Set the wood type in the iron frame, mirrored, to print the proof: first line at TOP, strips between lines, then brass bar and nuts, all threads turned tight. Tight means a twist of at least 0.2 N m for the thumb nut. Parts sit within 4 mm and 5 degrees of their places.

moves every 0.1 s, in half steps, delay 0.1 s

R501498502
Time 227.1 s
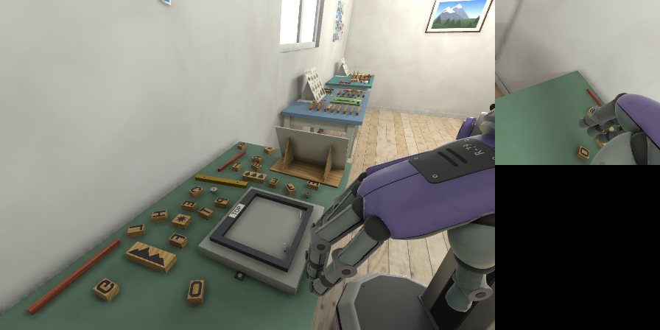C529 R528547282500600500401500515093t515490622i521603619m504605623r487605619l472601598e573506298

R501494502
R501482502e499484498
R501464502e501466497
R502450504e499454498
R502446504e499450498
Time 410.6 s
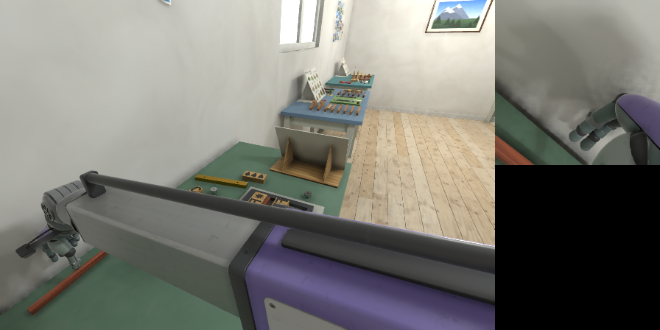C529 R388620350500600500410500543049t515515622i524579623m506579623r491532578l482532570e436565329

R507522505i500495500m500494500
R508522507i500495500m500494500
R507520505t500501500i500495500m500493500
R506518506t500502500i500494500m500493500
R506516506t500504500i500494500m500493500
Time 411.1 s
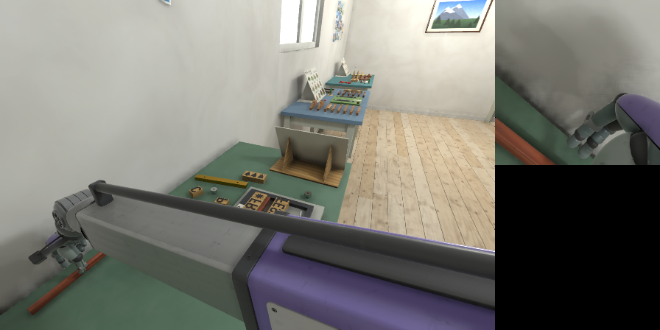C529 R389625351500600500410500543037t516518622i524571623m506569623r491532578l482532570e437570330

R505514504t499505500i500494500m500493500
R504512503t499506500i500494500m500493500
R503510501t500506499i500494499m500493499
R502508499t500506499i500494499m500493499
R502506499t500506499i500495499m500494499
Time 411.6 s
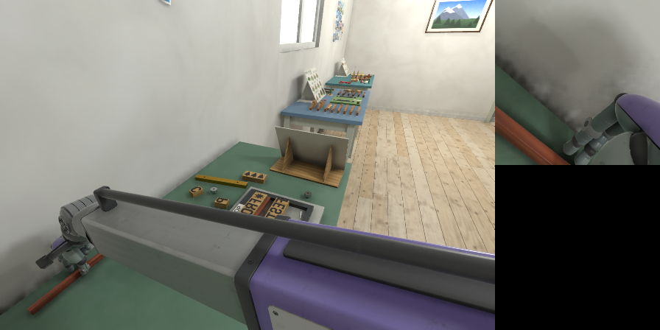C529 R389629352500600500410500543019t515526622i524562622m506559623r491532578l482532570e437573331

R502504499t500505500i500498500m500495500
R503502501t500504500m500496500
Rt500504500i500499500m500496500
R502500499t500499500i500497499m500501500
Rt500499500i500495499
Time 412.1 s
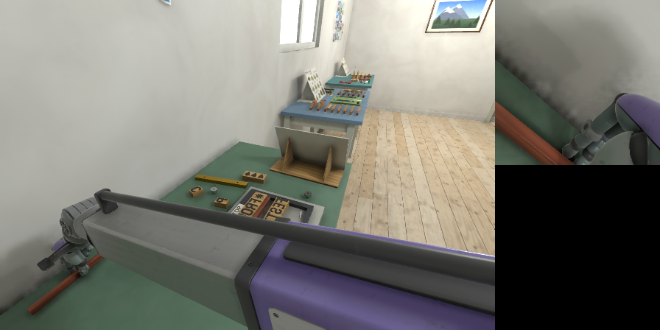C529 R389630352500600500410500543012t515530622i524559622m507555623r491532578l482532570e437574331

hold
Ri500502501
Ri499500500
Ri499497499
Rt500506499i499497499m500498499
Rt501513496i499495498m499494497r500499496l501500498
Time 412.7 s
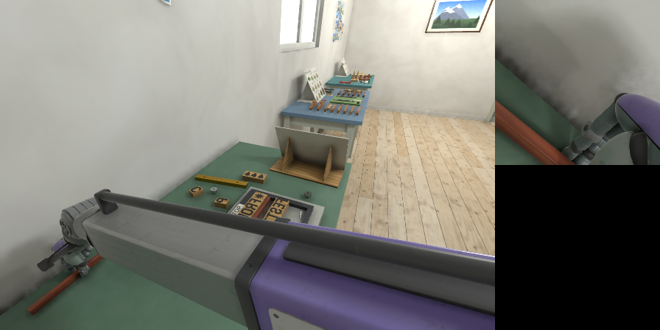C529 R389630352500600500410500543011t515529622i523555621m506555623r491532578l482532570e437574331

Rt502519494i499493498m499491496l501499496
R503488501t502518494i498491497m499491496r500499496l502499496
R503474501r500499496l502499496
R510454501i498490497m499491496r500499496l502500496
R522438502r500499496l501499496
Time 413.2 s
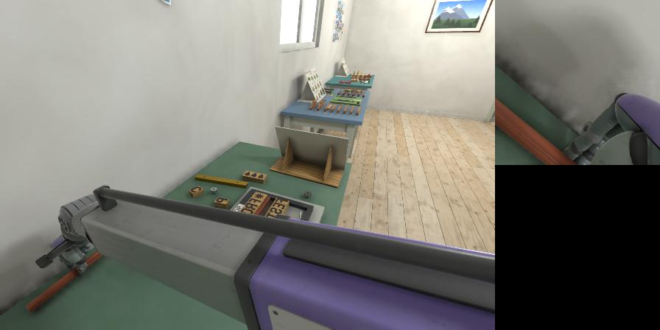C529 R390626352500600500410500543007t515532622i523554621m506554623r492530573l483531564e438570331

R548428508r500499496l501499496
R582432517500502500500i498492497r500499496l500499496
R613450523
R628474526t502518493r500499496
R633490528
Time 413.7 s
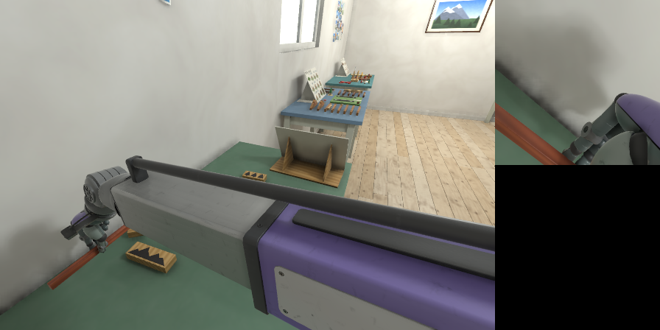C529 R412612357499600500410499544007t515532622i523553621m505554623r492529568l483530559e459558333

R634496529r500500496l500501499
R634500529
R635500527
R635500527499502498500r500500497l501501500
R634500529
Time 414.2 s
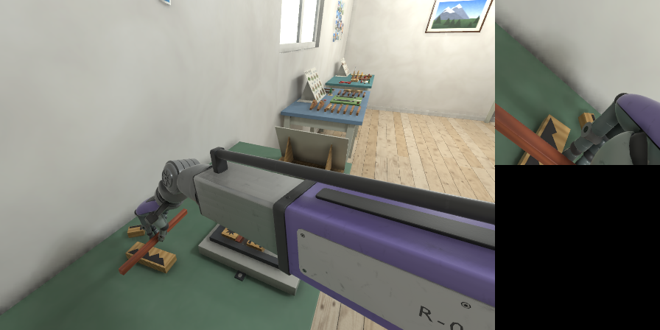C529 R446612364499600500410499544007t514532622i523553621m505554623r492529565l483531557e490557337

R634500529
R636500528
R636500528502502499500
R634500529
R633500528
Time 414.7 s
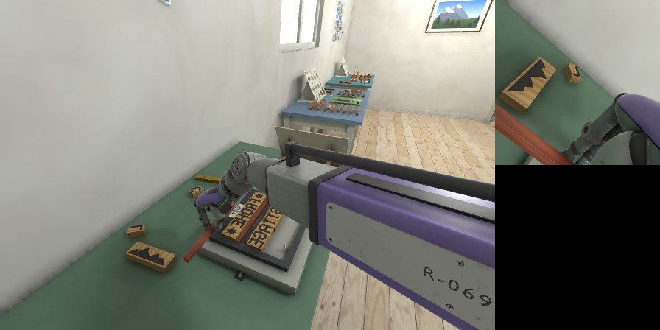C529 R481612372499600501411499545007t514532622i523553621m505554623r492529564l483531556e521557341

R633500528
R633502528
R634502529499502498500
R621504525
R603506522
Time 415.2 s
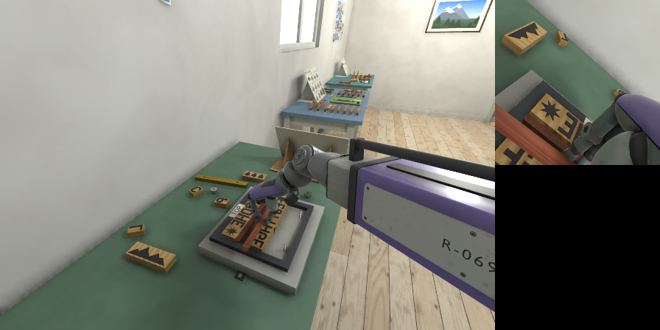C529 R514612378498600500411498546007t514532622i523553621m505554623r492529564l483531556e548557345

R576510518
R552514513
R529512507
R513506502
hold
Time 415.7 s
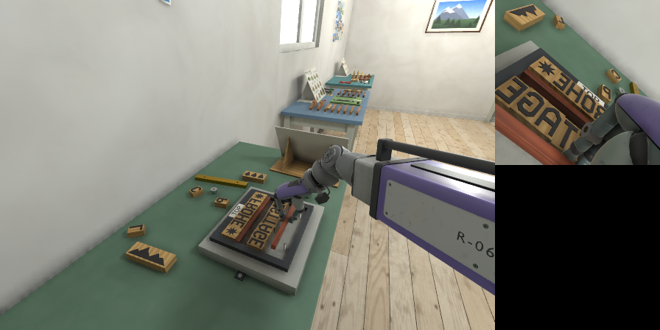C529 R526615381499600500411499546007t514532622i523553621m505554623r492529564l483531556e558559348

hold
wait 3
R497500499
hold
R497500499
hold
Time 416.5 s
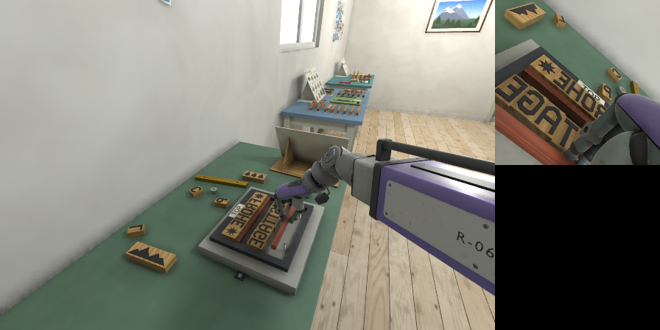C529 R526615381499600500411499546007t514532622i523553621m505554623r492529564l483531556e558559348

hold
hold
R498506496502502492500
R498516496505504484500
R498522496504502486500
R498524496503500494500
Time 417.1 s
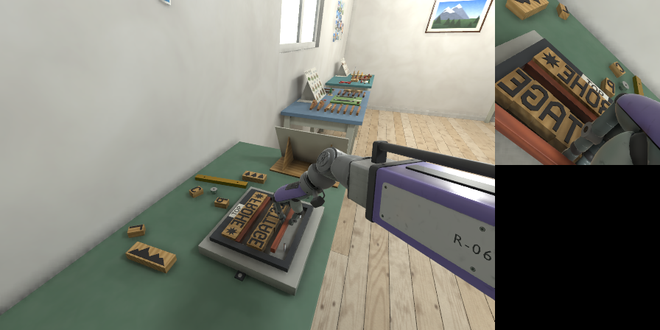C529 R526618381507600502412505547007t514532622i523553621m505554623r492529564l483531556e554560346

R498516496504500498500
R497508495
R497502495
R500502496498500501500
R501504497495500503500
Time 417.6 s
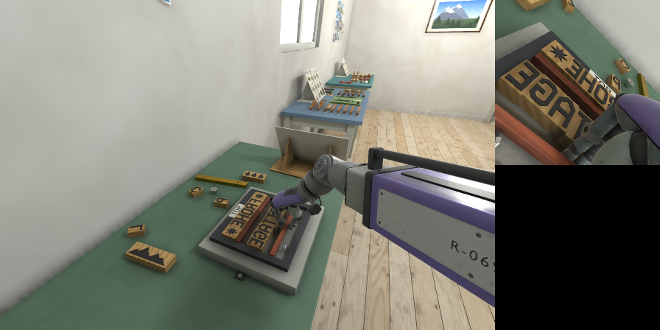C529 R526621380508600503412505547007t514532622i523553621m505554623r492529564l483531556e554563345

R500506500493500504500
R500508500493500504500
R500506500495500503500
R500504500496500502500
R498504501
